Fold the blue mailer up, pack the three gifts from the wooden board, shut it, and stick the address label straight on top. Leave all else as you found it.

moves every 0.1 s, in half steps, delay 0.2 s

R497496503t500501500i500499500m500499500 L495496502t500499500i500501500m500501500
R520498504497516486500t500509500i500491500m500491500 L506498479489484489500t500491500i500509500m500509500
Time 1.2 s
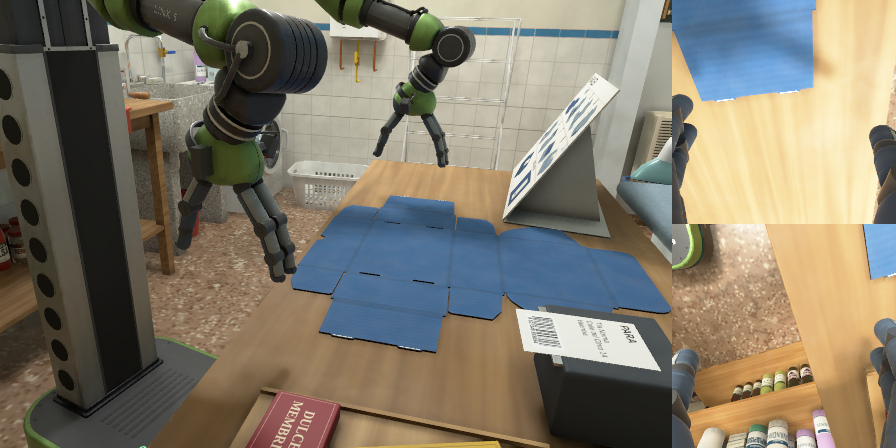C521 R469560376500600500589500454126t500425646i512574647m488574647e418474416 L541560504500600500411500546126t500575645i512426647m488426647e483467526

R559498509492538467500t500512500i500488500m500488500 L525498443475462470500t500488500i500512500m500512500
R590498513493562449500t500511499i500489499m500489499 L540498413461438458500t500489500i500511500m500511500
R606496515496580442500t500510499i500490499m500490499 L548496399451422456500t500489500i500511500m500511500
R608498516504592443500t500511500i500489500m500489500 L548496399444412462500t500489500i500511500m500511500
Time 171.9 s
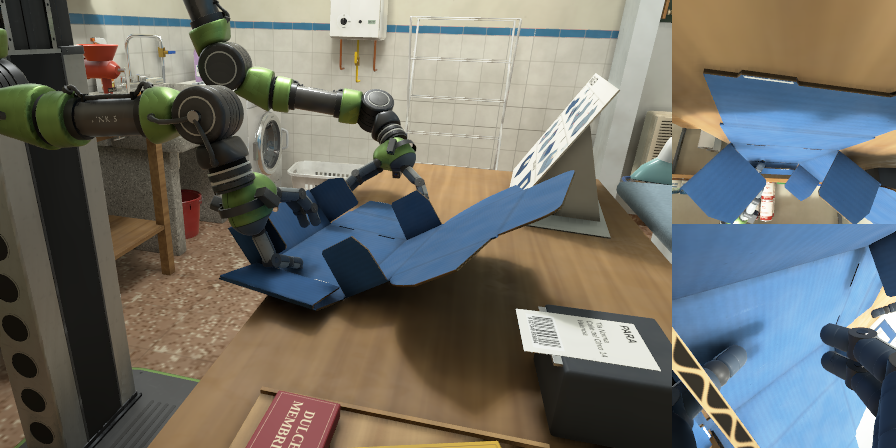C521 R487574419560567543522434572055t500463645i512535646m488536646e373523422 L523581480473573437592499460126t500594633i512407634m488407634e439518526

R494504463510550508500t500489501 L487518488502496505500
R492502451507546516500
R491502442502536527500 L494512498
R492504436493524538500t500489501
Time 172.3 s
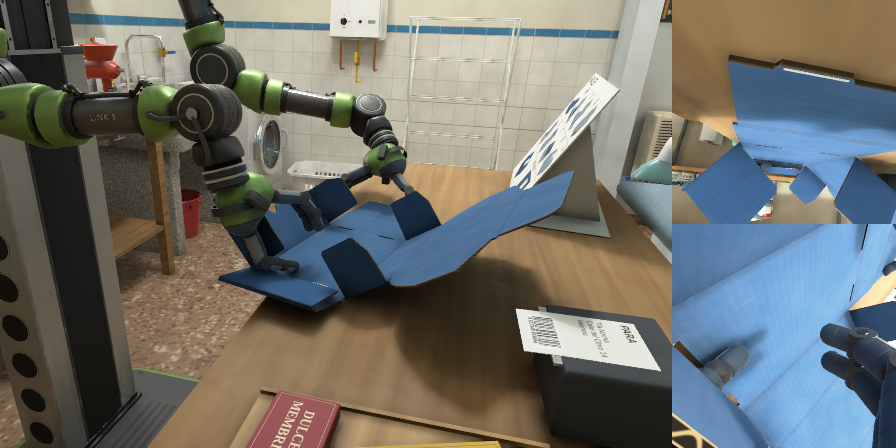C521 R487574414567568530541432561053t500465645i512535646m488536646e372523422 L518583478472572436593503462126t500594632i512407634m488407634e435520525

R489506437483514547500
R485512442470502557500
R479518446460492561500 Lt500500501
R477522450453486563500t500487501
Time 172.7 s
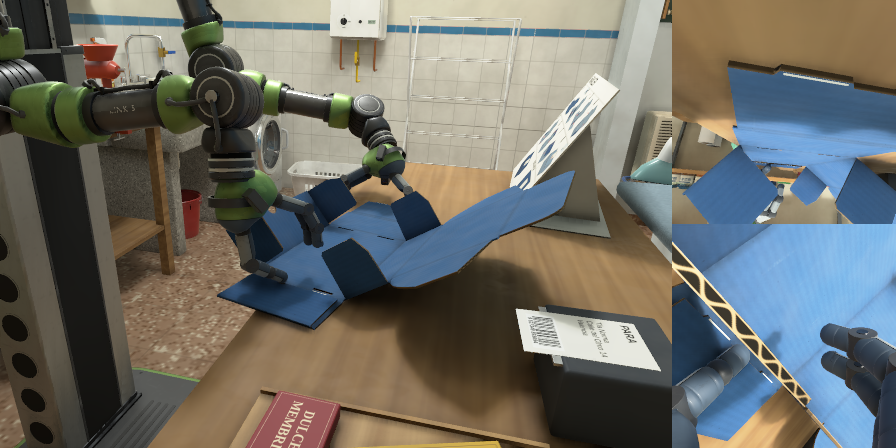C521 R486574403553583518563447557052t500466646i512535646m488536646e381523420 L518583477473572436593501462126t500594632i512407634m488407634e434520525

R474522448451482558500 Lt500499501
R470518442458478545500t500487500
R464512434469472533500t500489500 Lt500498501
R459504425481470520500t500494500
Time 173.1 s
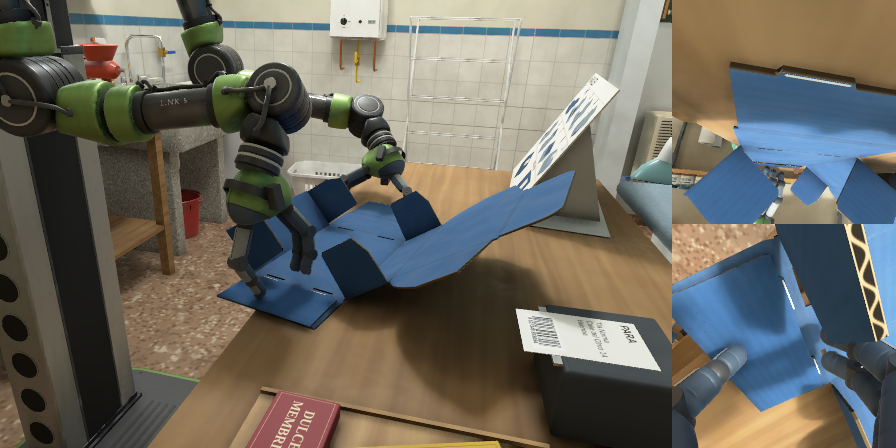C521 R481577394519598495569490571057t500461646i512535646m488536646e396522419 L518583477473572436593501462126t500595632i512407634m488407634e434520525

R449498414486472514500t500506500i500494500m500493500 Lt500498501
R445498413492476503500t500510499i500491500m500491499
R444502419500478496500i500489500m500497500
R455494436505486489500i500491500 Lt500497502
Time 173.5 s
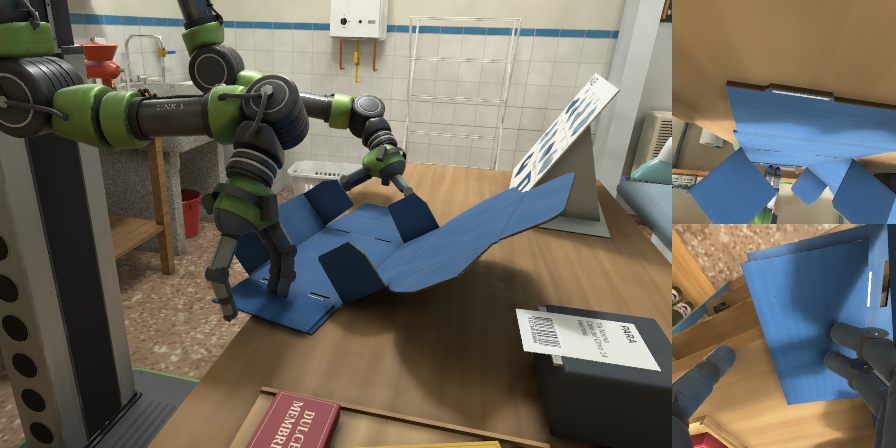C521 R474578381509599486556507583065t500456646i512541646m488537647e395522418 L518583477472572436592501461126t500595632i512407634m488407634e434520525

R464482455507492483500t500502500
R479480476505498487500i500497500m500501500
R489486491503500493500i500502500
Ri500504500 Lt500497503
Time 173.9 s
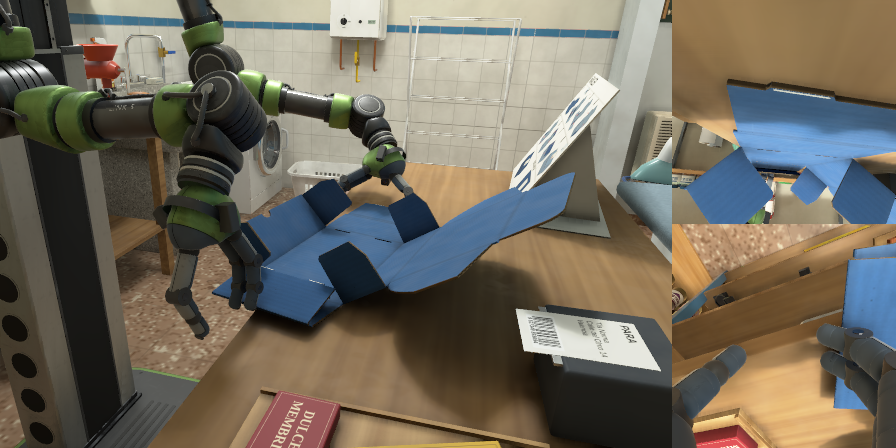C521 R467576370517598491549500587054t500463645i512532646m488535647e386523419 L518583477472572436592501462126t500595632i512407634m488407634e434520525

Lt500496503
hold
hold
hold
R501500503
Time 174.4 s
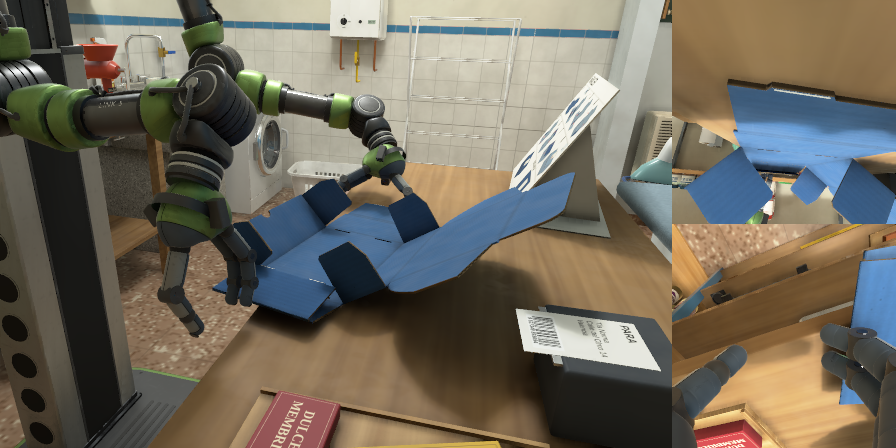C521 R466575369518598491549498587055t500463645i512535646m488536647e383523419 L518583477473572436592501462126t500595632i512407634m488407634e434520525

R501502503 Lt500496503
hold
Lt500495503
hold
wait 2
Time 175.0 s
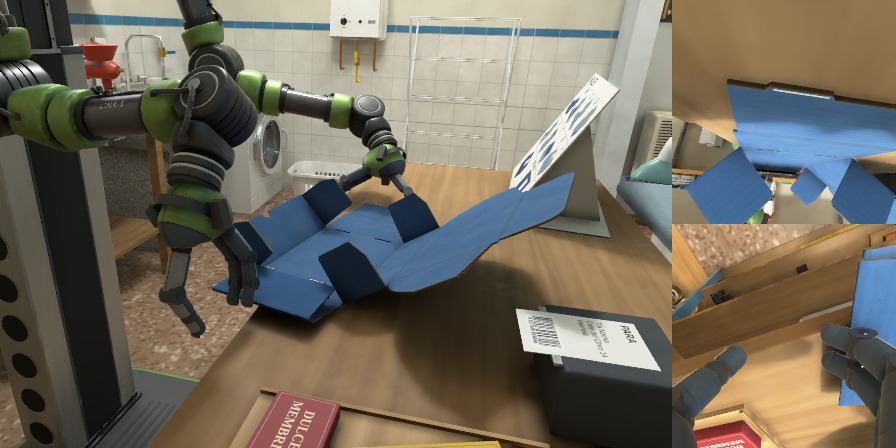C521 R466575370518598491549498587055t500463645i512535646m488536647e384523419 L518583477473572436592501462126t500595632i512407634m488407634e434520525

R530490501498498504500
R556484501500494506500
R558500500
R538524498
R515530495 Lt500495504
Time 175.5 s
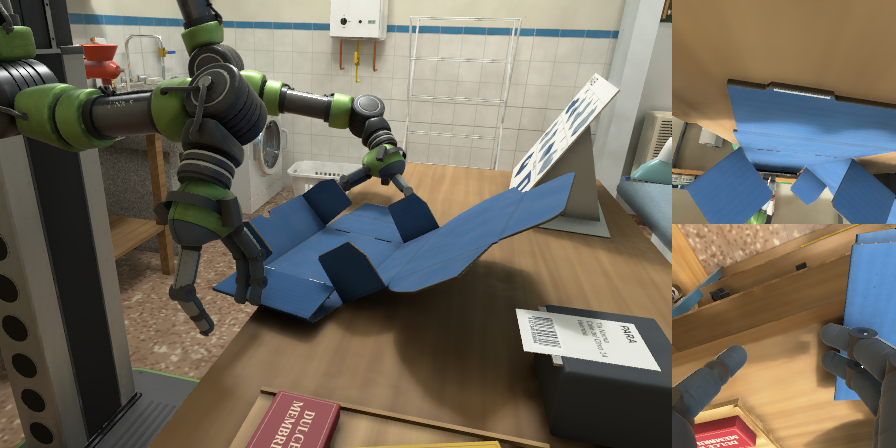C521 R470574370517598491548500588055t500463645i512535646m488536647e388523418 L518583477473572436592501462126t500595632i512407634m488407634e434520525

R501518492500500500500
R497508492
R494504493i500503501
R496502494i500503501
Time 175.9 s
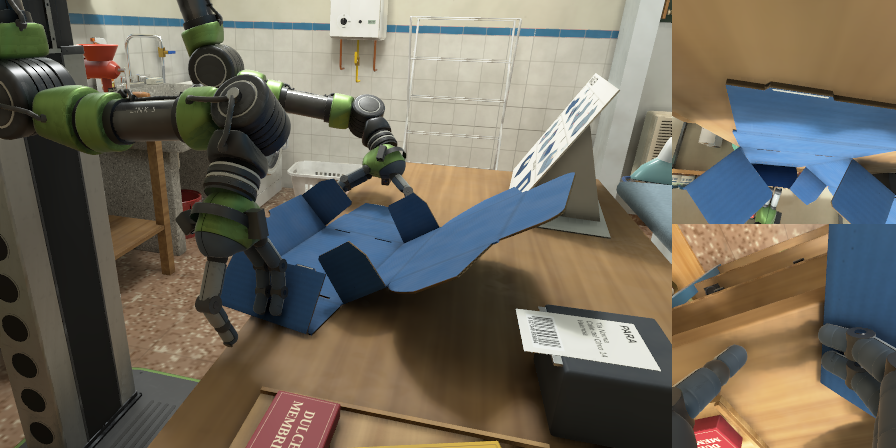C521 R475578369516598492547500588054t500463645i512533646m488536647e393522416 L518583477473572436592501462126t500594633i512407634m488407634e434520525

R496502494
R496502494
R495502496
R495500496 Lt500494503
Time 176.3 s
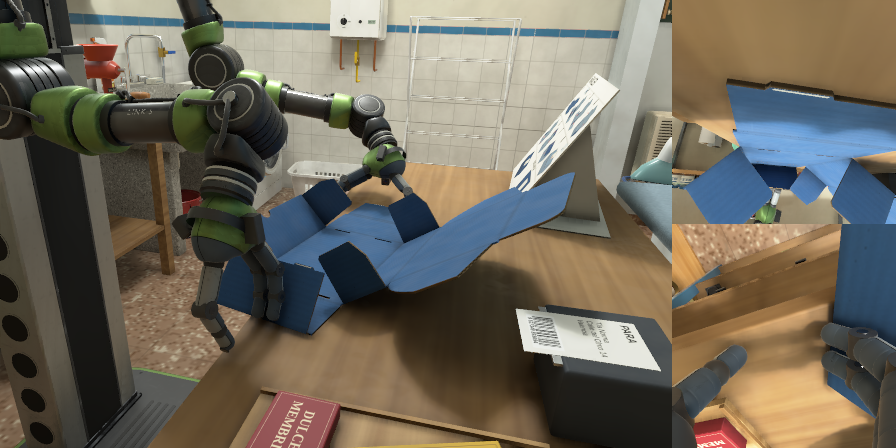C521 R475578367516598492547500588056t500463645i512536647m488536647e393522416 L518583477473572436592501462126t500594633i512407634m488407634e434520525

R496500494
hold
hold
Lt500495503
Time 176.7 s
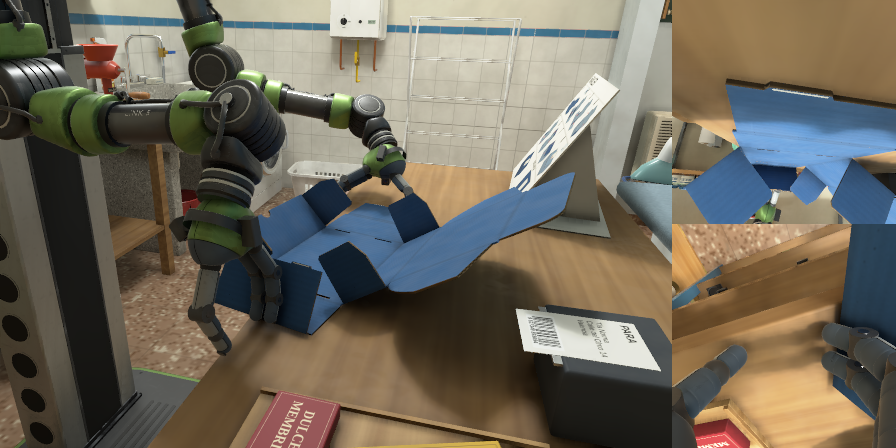C521 R474579366516598492547500588056t500463645i512536647m488536647e392522416 L518583477473572436592501462126t500594633i512407634m488407634e434520525

hold
Ri500500499
L495506502
L500490496503494510500t500496503
L507476488504490510500
L529476471504490510500
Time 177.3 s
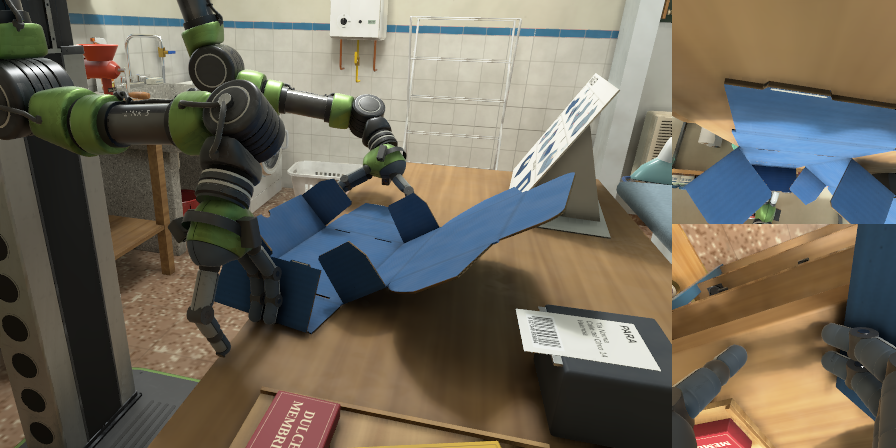C521 R474579366516598492547500588056t500463645i512536646m488536647e392522416 L518583477473572436592501462126t500594633i512407634m488407634e434520525

L546486461503492508500t500499501
Ri500500501 L538506466t500503498
L512522486t500504497
R504500506500496500500 L482522512
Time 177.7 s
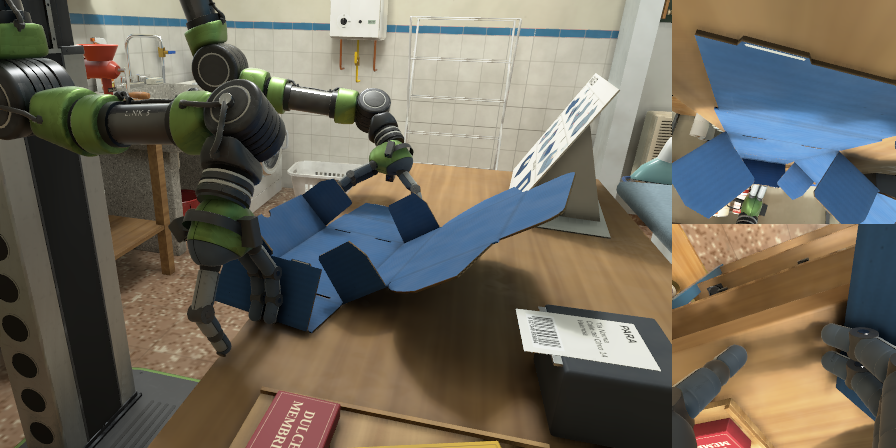C521 R474579366516598492547500588056t500463645i512536646m488536647e392522416 L522580473472572436594507467126t500590636i512407634m488407634e437519524

R509498515500494500500 L465510538
R522498526500488500500i500501500 L456506566
R533498535500482500500 L455504583
R541500543500478500500 L456504592
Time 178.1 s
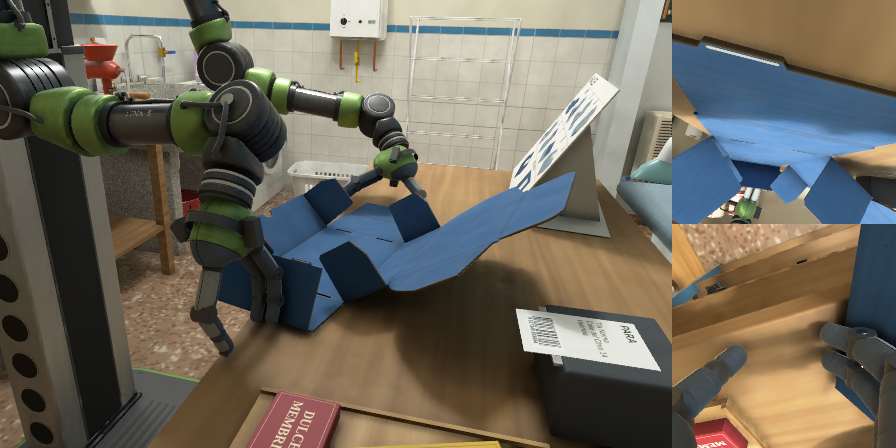C521 R475579367516598492546500589055t500463645i512535647m488536647e392522416 L523582473473572436594507467126t500595632i512407634m488407634e438518524

R542500545500478500500 L456504592
R539500542500478500500 L457504584t500499501
R534498538500482500500 L460504572
R523500529500486500500 L469504554
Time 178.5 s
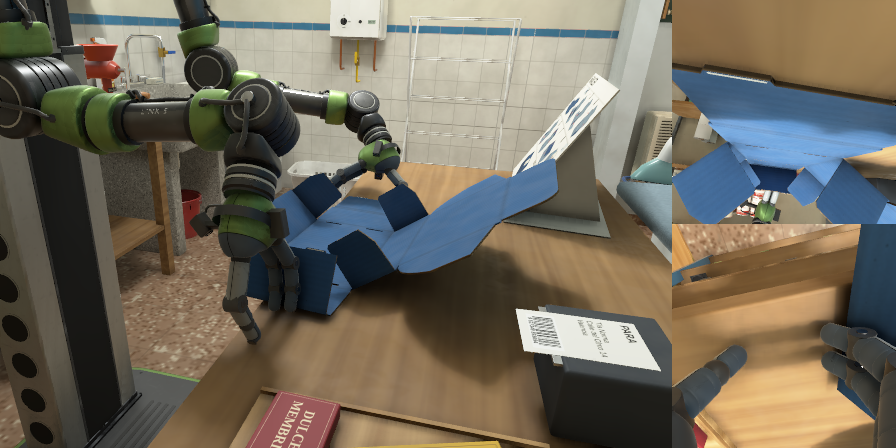C521 R481579373516599494535500594055t500463645i512535647m488536647e395522416 L516583487473572436594506468126t500595632i512407634m488407634e430521528

R513494516 L479500535500500504500
R496474490501496498500 L496484516497502503500t500497502
R484454470 L506470502493504501500
R482460471 L508470497t500497502
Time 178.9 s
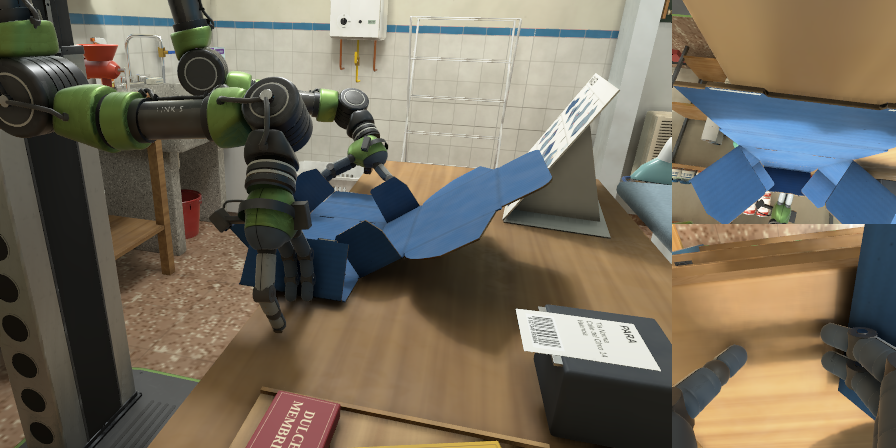C521 R486579379516599495526500597055t500463645i512535647m488536647e397522417 L511583498473572436594506468126t500596632i512407634m488407634e425522529

R487478484 L503480497t500500501
R493494495 Lt500501500
Lt500501499
hold
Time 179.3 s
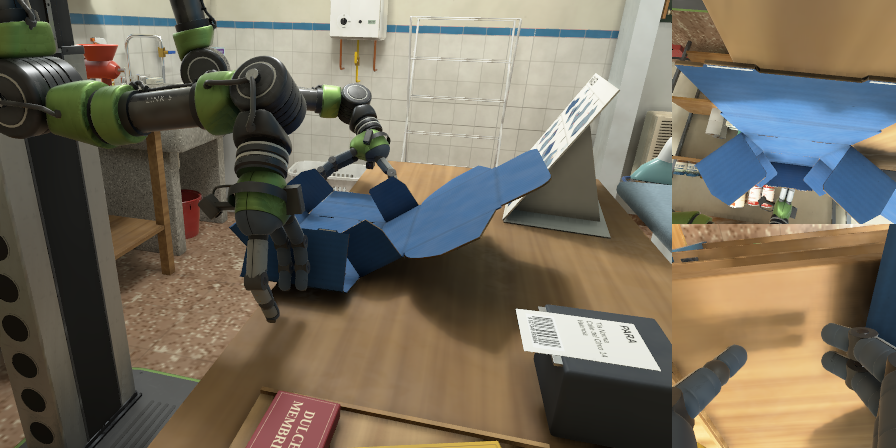C521 R484572375517598496525500597056t500463645i512536647m488536647e396522416 L511579498472570434594506466126t500593634i512407634m488407634e426521530

R499490502i500499500 L498500499500502500500
R499448502500502500500t500504500i500497500m500497500 L500498494497504501500
R500400506502510496500t500502500i500498500m500498500 L503498486496504500500
R501374524507534483500t500504500i500497500m500497500 L506496481494506500500
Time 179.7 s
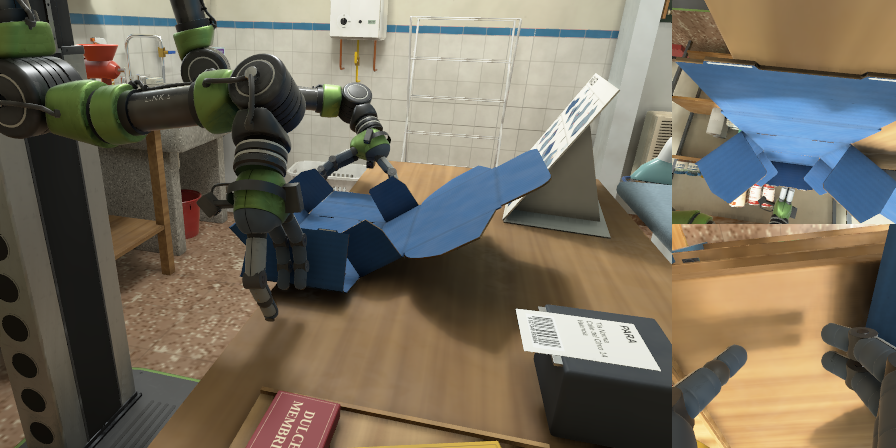C521 R484571375517598496525500597055t500463645i512536647m488536647e396522416 L512578498471570434594506465126t500594633i512407634m488407634e427521530

R504380549515558467500t500499500i500500499m500499500 L506496479494506500500
R510420586526570448500t500499500 L508496480494506500500
R516462615535572435500i500501500 L506496479493506501500
R518490624548574435500 L506496479493506501500
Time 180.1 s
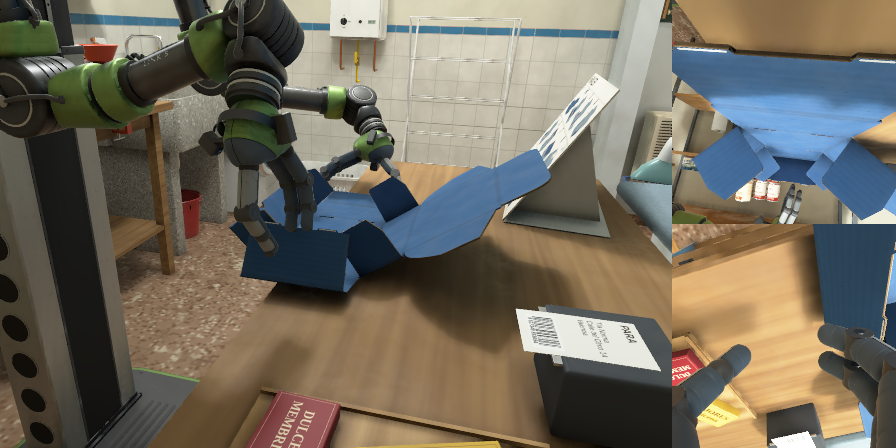C521 R485551380529596496546490588050t500466645i512533646m488533647e397522416 L513578494469567433592505462126t500594633i512407634m488407634e429521530

R518500620561578441500 L506496479494506500500
R517502606572582456500 L507496477496506500500
R516502597580584468500 L507498477496506500500
R517500591585584483500 L509496478494506500500
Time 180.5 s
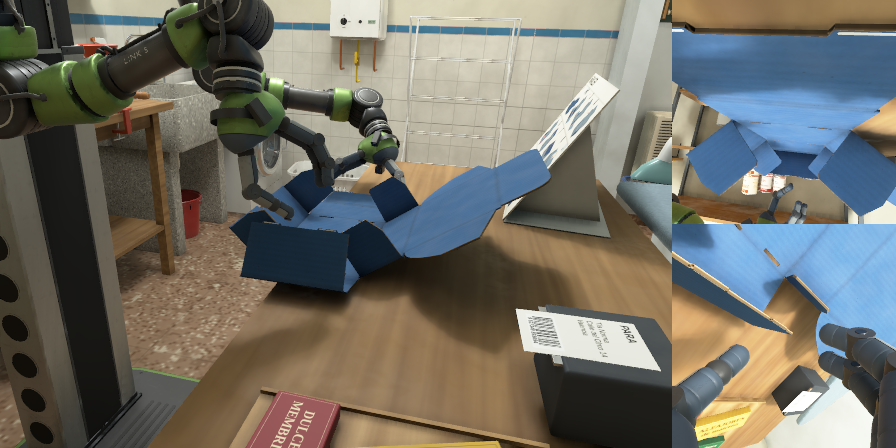C521 R490548401562578499567447552052t500465645i512534647m488533647e387523420 L514577491466564431591504458126t500594633i512407634m488407634e433520529

R517500591587582494500 L506498479494506500500
R517500596586580511500 L506496479493506501500
R521500602585578524500 L506496479493506501500
R526504612580574541500 L508496480494506500500
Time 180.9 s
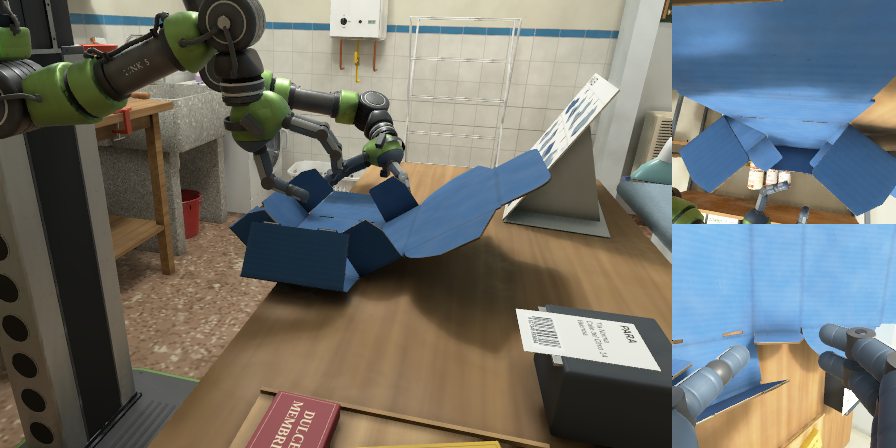C521 R494548418571570501570430483052t500465645i512534647m488533647e384523420 L516577487463562431589503455126t500594633i512407634m488407634e437519529

R529514615573570554500 L506498474494504500500
R523554596563562558500 L506508455
R515596564552556552500 L502518436
R505632535534538533500 L497516434500502500500
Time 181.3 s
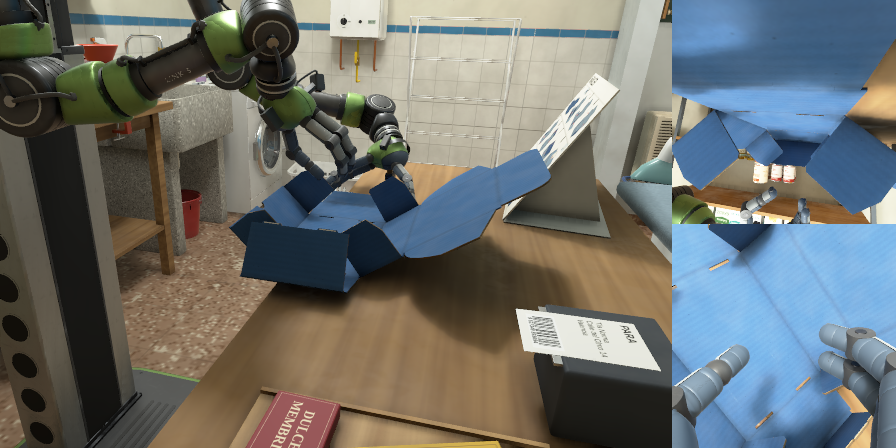C521 R498550437554584508561468427052t500465645i512534647m488533647e394522420 L517577482460559429588501452126t500594633i512407634m488407634e441517528

R500638517517520516500 L492508445500504500500
R495614507 L488498456500506500500
R495580502 L487496462500506500500
R496552500 L491496475
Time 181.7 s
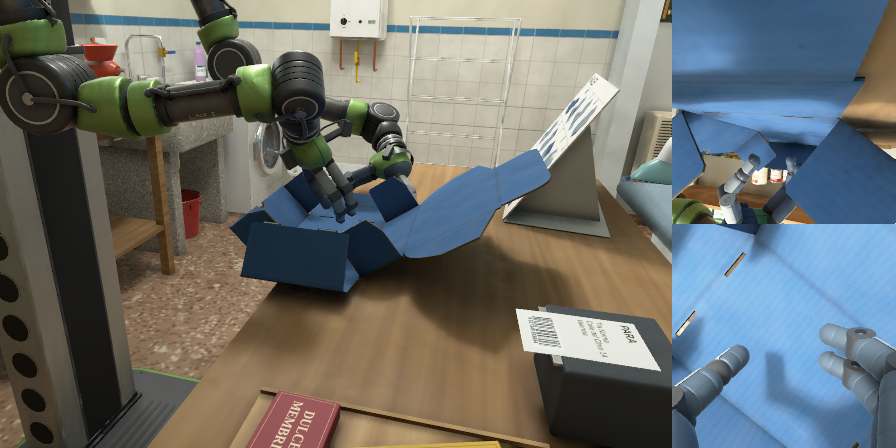C521 R500572444539591515547494412052t500465645i512534647m488533647e400521420 L517579472459558430587501450126t500594633i512407634m488407634e443517525

R498536499 L494496489
R498522499m500501500 L489490500492502499500
Rm500501501 L481482505486504497500
R496522498 L474482507487504495500
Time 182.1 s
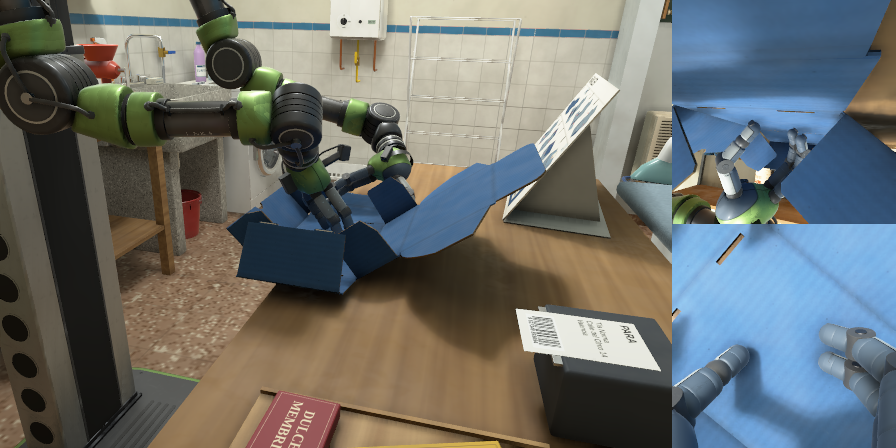C521 R500579444540590515547494412052t500465645i512534647m488533646e399521420 L516579468457558431586501448126t500594633i512407634m488407634e444516524

L469486507490502492500
L465494507498500488500
Rt500500501m500501502 L465502507503500486500t500499501
L465510507511498485500
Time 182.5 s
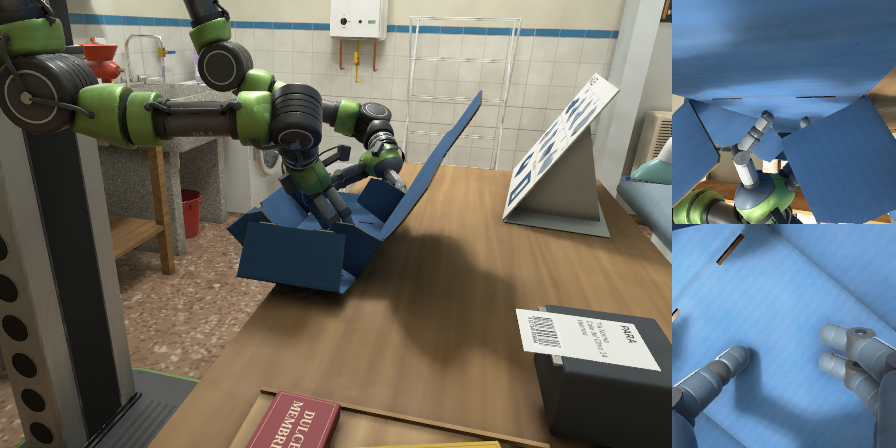C521 R500579444540590516547494412052t500465645i512534647m488534645e400521420 L511576469458555428585495447126t500595632i512407634m488407634e439518525

L468520504515496485500t500498502
Rm500501503 L472528495520488489500t500496503
Rt500500501 L479532489519482490500
Rm500502503 L484524487513486495500t500494504
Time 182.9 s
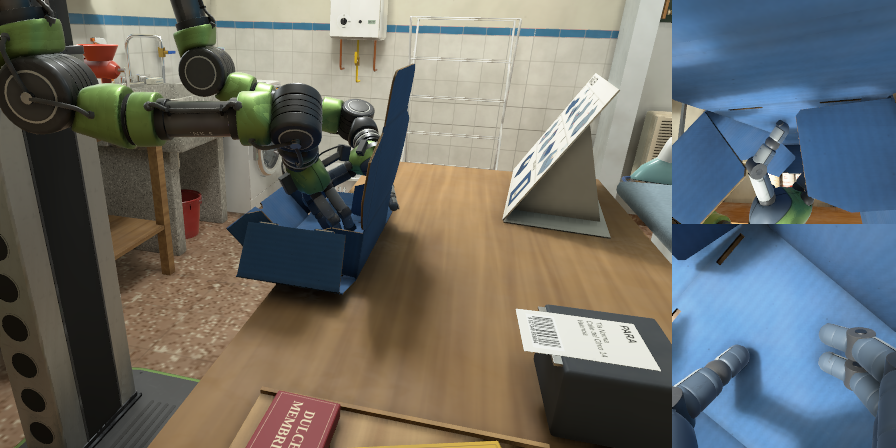C521 R500579444540590515547494412052t500465645i512534647m488533646e400521420 L506578470466563430585490449126t500598630i512407634m488407634e429521526

Rt500500501 L490514492508494497500t500493505
L493508495t500493505
Lt500492505
Rm500503502 Lt500491505
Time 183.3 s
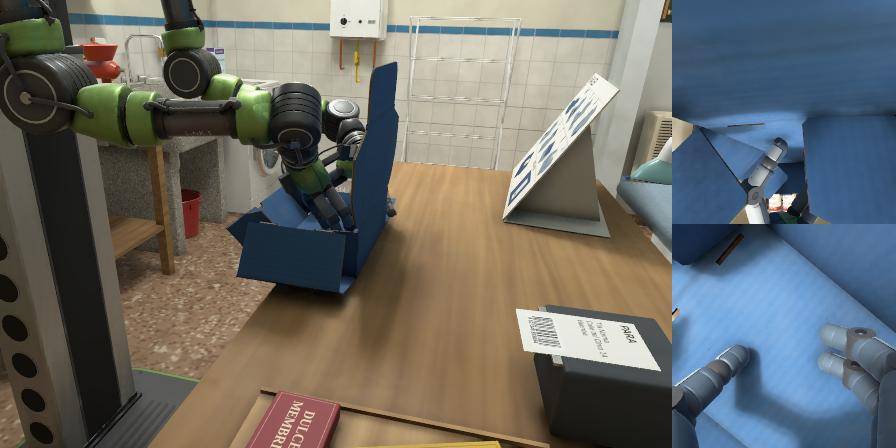C521 R500579444541590515547493412052t500465646i512534647m488533647e400521420 L505581469474569432589489456126t500597631i512407634m488407634e421522526

Lt500491506
L493506491t500492505
L492508484502502501500
L489508478502496501500
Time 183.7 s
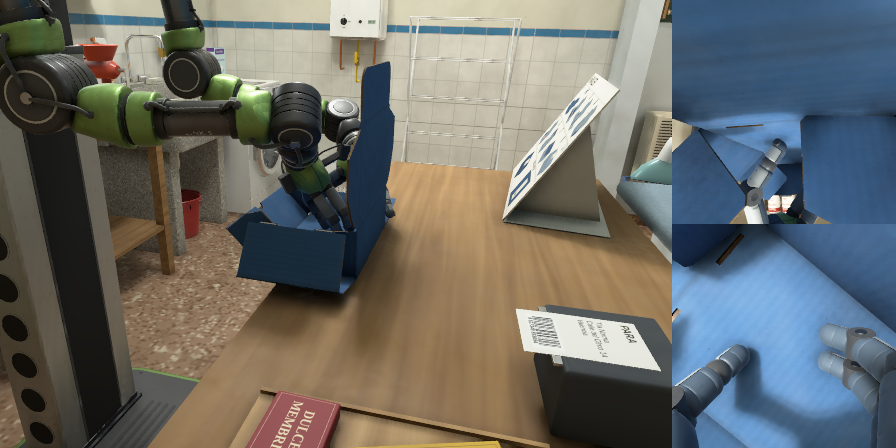C521 R500579444540590515547493412052t500465646i512534647m488533647e400521420 L505581469475569432589489456126t500595632i512407634m488407634e421522526

Rm500503502 L486508475502490501500t500496503i500505503m500503502
Rm500503502 L487506479501492503500t500499501i500505504m500511507
L487506484i500505504m500510507
R498524499 Lt500500501i500505504m500502501
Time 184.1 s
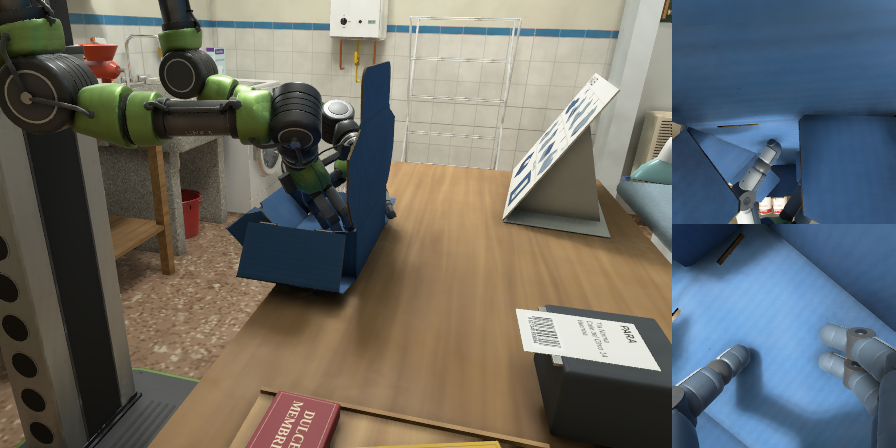C521 R500579444540590515547493412051t500465646i512534647m488534647e400521420 L504582467479569431592489462126t500596632i512409635m488408635e418523526

Rm500503502 Lt500499500i500506504
Rm500503502 Lt500496503i500502501m500504502
Lt500492506i500502501m500507504
Rt500498501 Lt500491506i500504501m500510505
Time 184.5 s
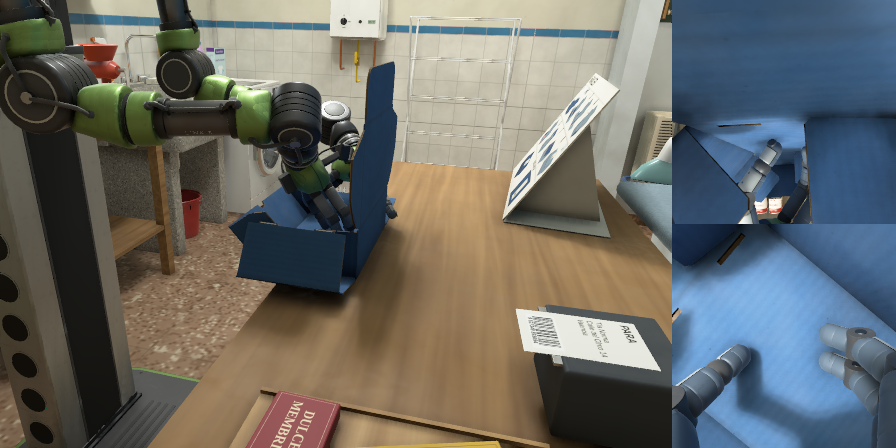C521 R500579444540590515547493412051t500466646i512534647m488534647e400521420 L504582466480569430592489463126t500599630i512415640m488410637e417523526

Lm500509505
Li500503501m500508504
Li500501501m500507504
hold
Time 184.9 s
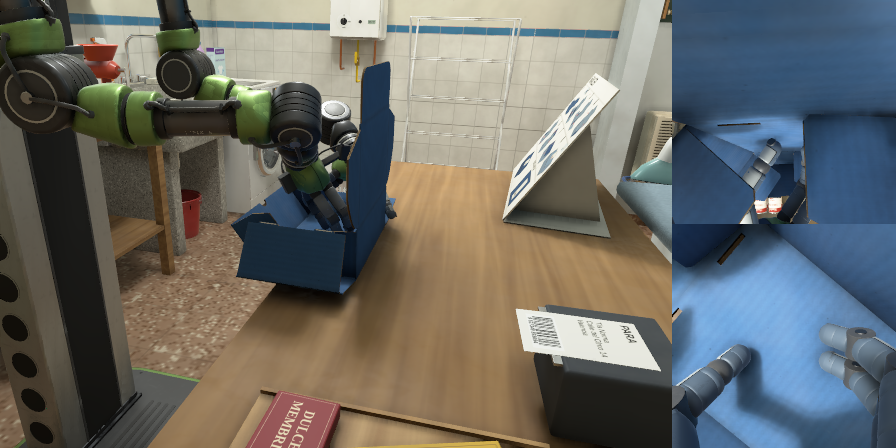C521 R500579444540590515547493412051t500466646i512534647m488534647e400521420 L504582466480569430592489463126t500597631i512418641m488412638e417523526

Rt500497500
hold
L494502489500506500500
Rm500504502 L494492489490504504500
L495482487478500511500
Rt500497501 L495474485476500512500
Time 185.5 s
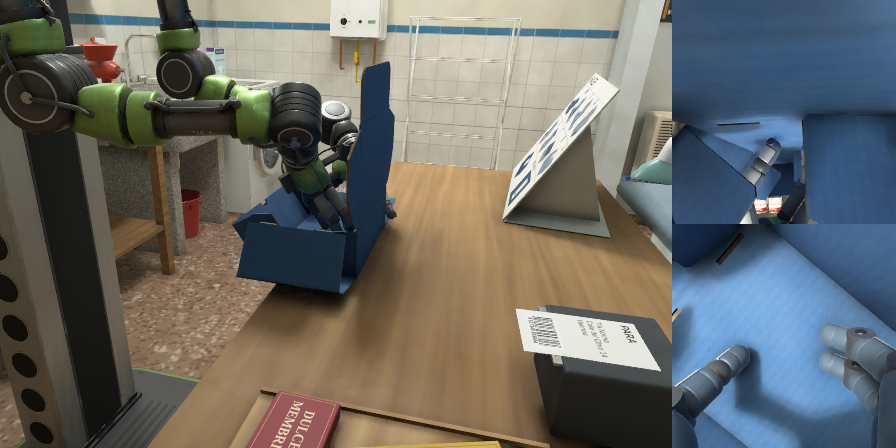C521 R500579444540590514547493412052t500465645i512534647m488534646e400521420 L504582466480568430592489463126t500597631i512417641m488412638e417523526

L495472485479498509500
L496478490
L495488491495500502500
hold
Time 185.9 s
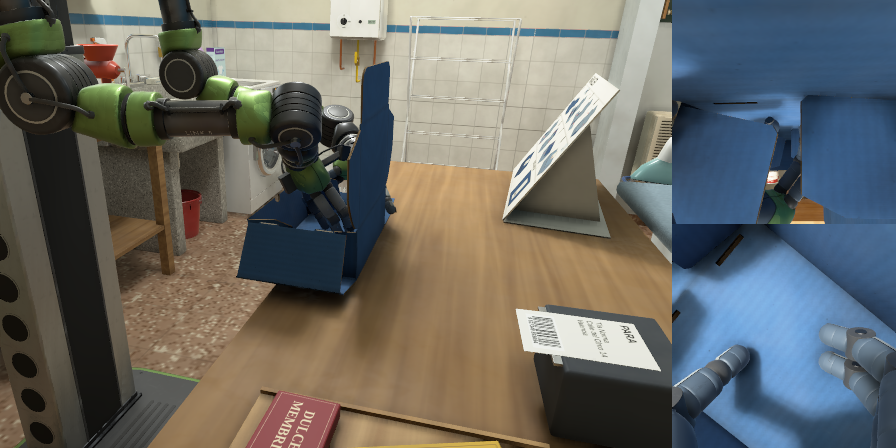C521 R500579444540590514547493412052t500465645i512534647m488534646e399521420 L504578465477557421594491466126t500596632i512418641m488413638e418523526

hold
L495484491491500505500
Rt500497502 L496474490485500511500
L496468488481498516500t500493505i500502501m500505503
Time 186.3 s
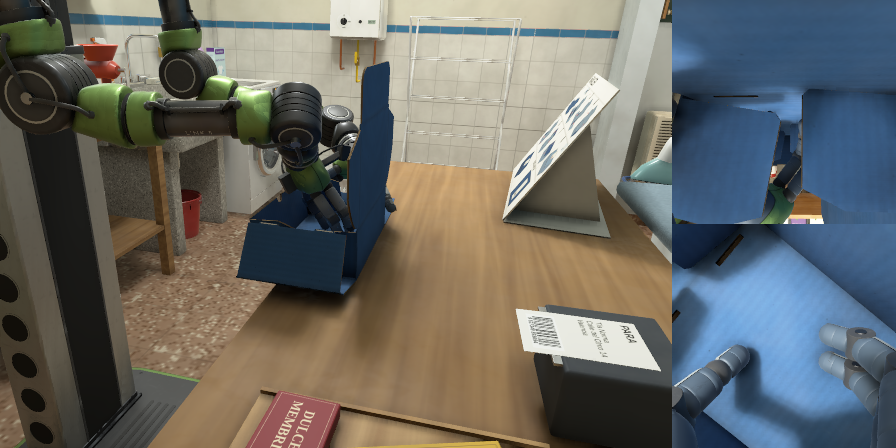C521 R500579444540590515547493412052t500465645i512534647m488534646e400521420 L503577465477555420594492467126t500596632i512418641m488413639e418523526

L498470488481500516500
Rm500504502 L498478488487500510500t500496503i500501500m500501500
hold
L499494493m500499500
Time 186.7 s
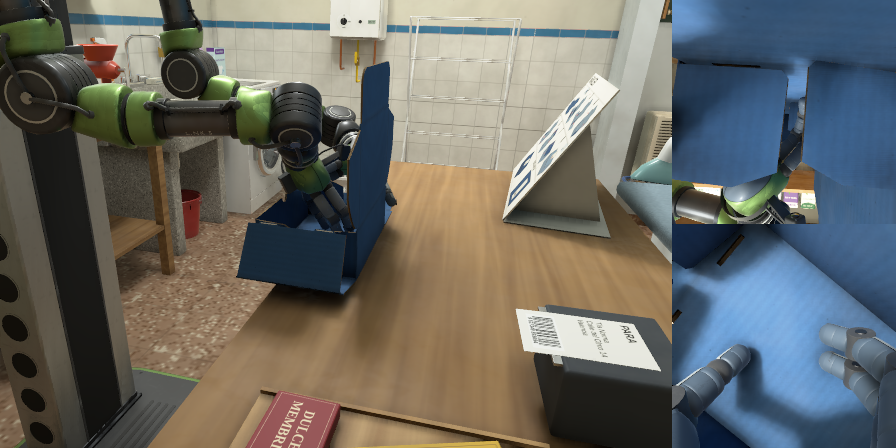C521 R500579444540590515547494412052t500465646i512534647m488534647e400521420 L503572464474544414595497469126t500596632i512418641m488415640e419523526

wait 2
Li500502501m500503501
Rt500496500
Li500503501
Li500503502m500501501
Rm500505502
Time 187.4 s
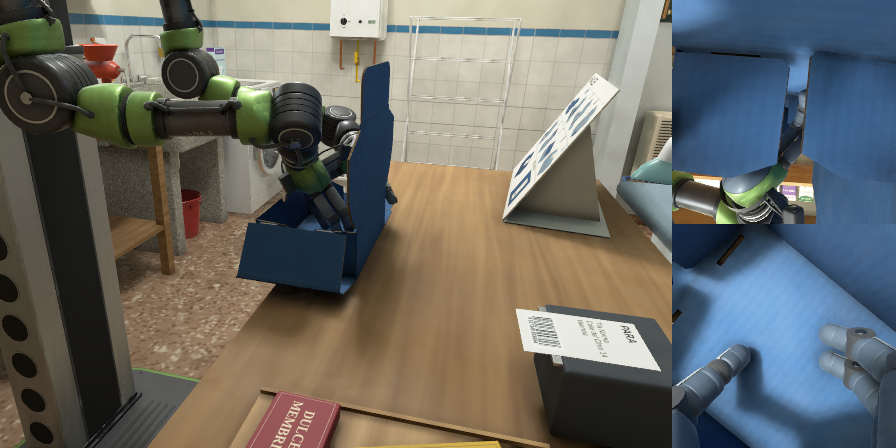C521 R500579444540590515547494412052t500465646i512534647m488534646e400521420 L503571463474542413595498470126t500596632i512417640m488413638e419523526

Lt500497502i500503502
Rt500496501
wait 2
Lt500499501i500501500m500501500
Lt500501500i500499500m500499500
Lt500502499i500498499m500498499
Lt500502499i500498498m500498498
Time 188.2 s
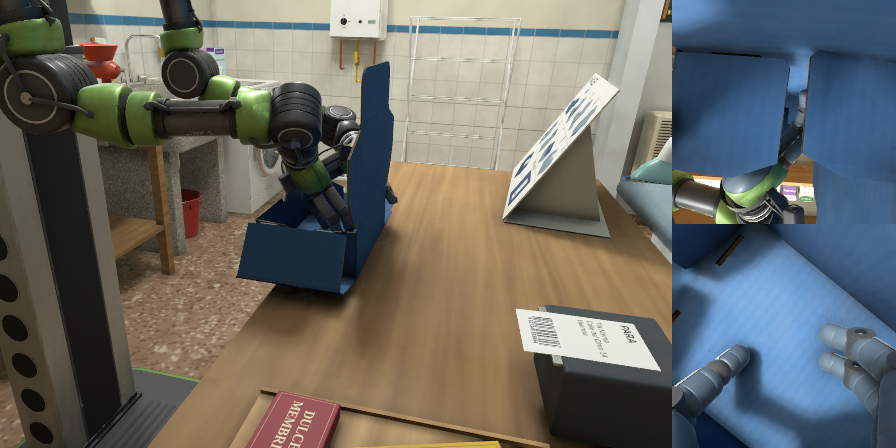C521 R500579444540590515547493412052t500465645i512534647m488534646e400521420 L503571463473542413595498470126t500596631i512417641m488412638e420523526

L500498494500502500500i500499499
Rm500506502 Lm500504502
L502498494t500494505i500504503m500507505
hold
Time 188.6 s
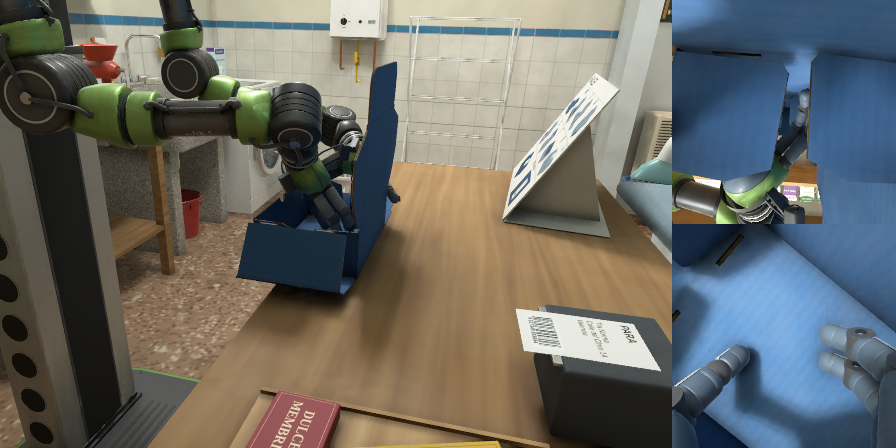C521 R500579444540590515547493412052t500465645i512534647m488534646e400521420 L503571463473542413595498470126t500602628i512414639m488409636e419523526

Lm500506504
L500500494i500503501m500504502
Lt500496503
Rt500495501
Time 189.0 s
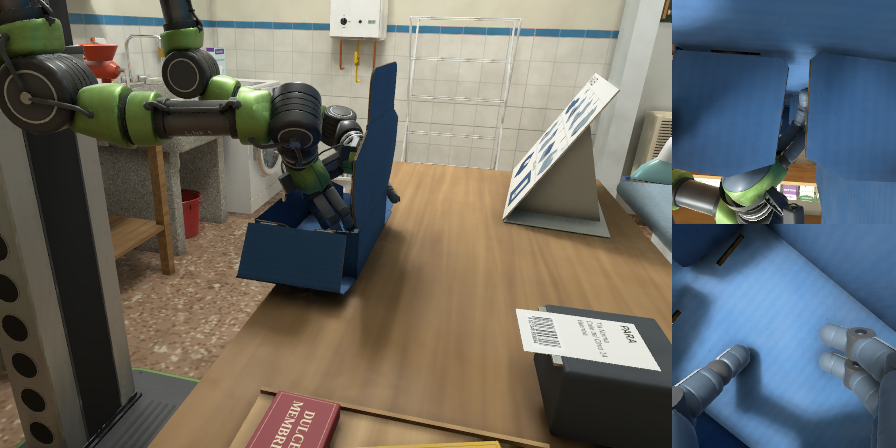C521 R500579444540590515547493412052t500465645i512534647m488534646e400521420 L503571463473542413595498469126t500600629i512415640m488412638e420522526

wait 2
L499500491
L499500487
L499500482
L499500480
L499500480
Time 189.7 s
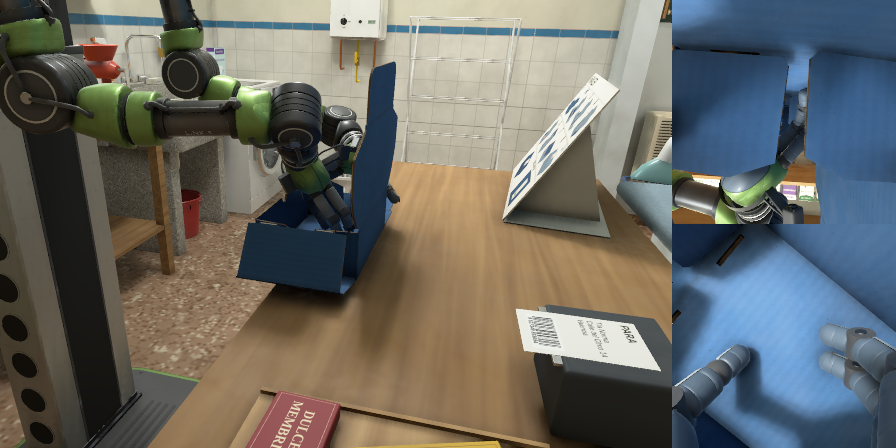C521 R500579444540590515547493412052t500465645i512534647m488534646e400521420 L503571463473542413595498470126t500600629i512416640m488412638e420522526

Rt500494502
hold
hold
hold
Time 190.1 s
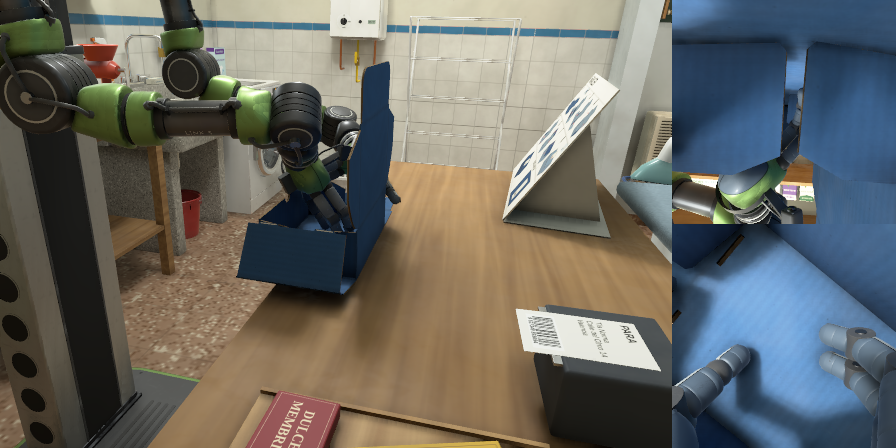C521 R500579444540590515547493412052t500465645i512534647m488534646e400521420 L503571462473542413595498470126t500600629i512416640m488411637e420522526

R498504499
R498482499t500493501m500505502
R497446501
R494408500t500499499m500500499
R485382494t500504499m500496499
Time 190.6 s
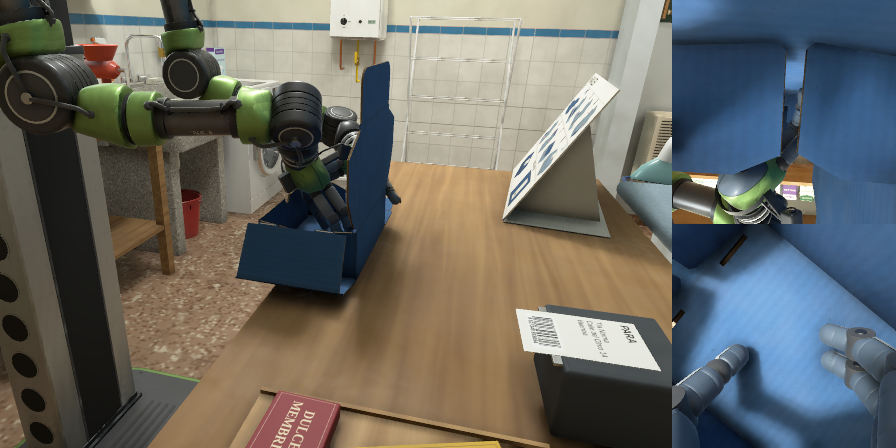C521 R499578444539591515547494412057t500462647i512534647m488538648e400521420 L503571461473542413595498469126t500599630i512416640m488412638e420523526

R479374483502496496500t500505499m500496499 L496498500t500498501i500502501m500504502
R463386459504482476500m500497499 Lt500498501i500502501m500504502
R445408434507466451500t500496499i500506500m500504499 Lt500497502i500503502m500504503
R423440413505454429500t500494500i500507500m500506500 Lt500497502i500500501m500501502
